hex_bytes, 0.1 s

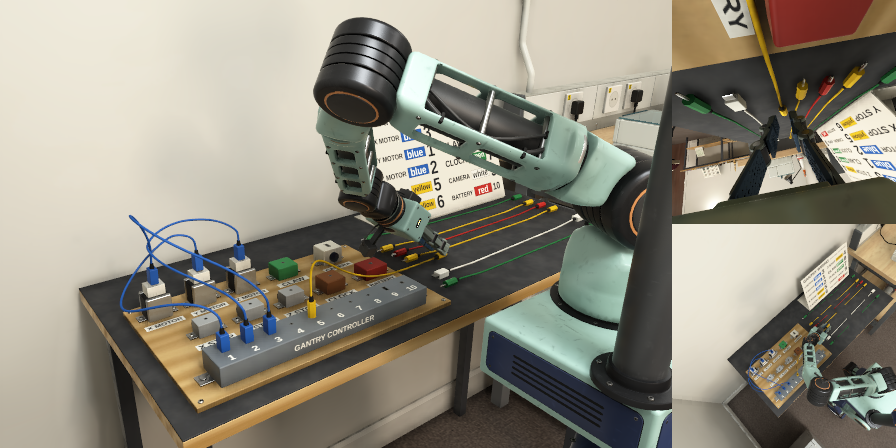R 198 475 1076, 57 62 55, -70 0 72, 21. Base. Camera 514, 0 37 93, 100 1 0

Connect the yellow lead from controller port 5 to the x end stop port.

82680F83B800800800D94800800800
